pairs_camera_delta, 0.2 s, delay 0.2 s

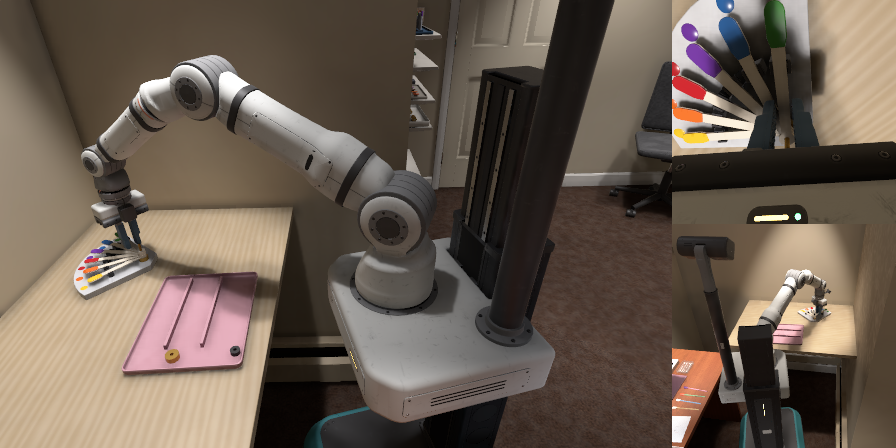R -520 45 1044, 3 86 51, 65 -41 65, 16. Base. Camera 615, -2 -86 -51

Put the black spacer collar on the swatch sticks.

position x=+1 y=-5 z=-4 grip=+10 | base forward=+0 left=+0 turn_left=+0.0
